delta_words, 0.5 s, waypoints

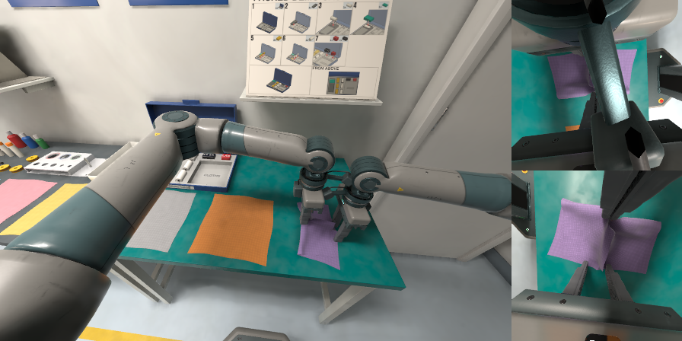R 272 536 314, 0 100 0, 11 0 99, 43. L 158 493 331, 5 100 -2, -10 -1 -99, 2. Base. Head 6 40. Camera 550, 0 65 76, 100 0 0

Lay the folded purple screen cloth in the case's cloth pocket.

R down 1 tipaway 0 close 15 L right 0 close 1 B500500500 E500499
